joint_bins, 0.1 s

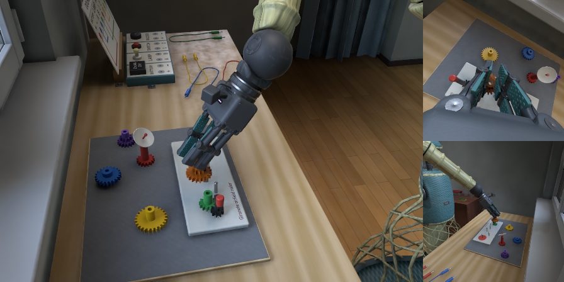R joints 139 20 43 123 71 35 90, 707 26 132, 58 23 -78, 36 -93 0, 16. Torso joints 497. Camera 701 621 619, -4 -79 -61, -100 4 0

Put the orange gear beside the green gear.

127 130 128 133 122 130 133 21 128
